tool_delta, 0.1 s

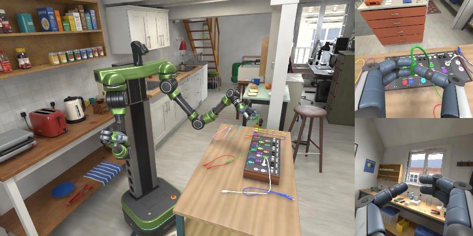R -310 426 833, 9 -51 -86, -97 -22 3, 21, tips 0 -19 129, 12 18 131, -12 18 131. L 505 595 1328, 73 55 -40, -54 11 -84, 2, tips 0 8 125, 12 -11 130, -12 -11 130. Base. Camera 877, -2 39 92, 100 5 0

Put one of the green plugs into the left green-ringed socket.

R500500500500500500501t500499500i500500500m500500500 L483476565489499506498t500482485i500517489m500518488 B500500500
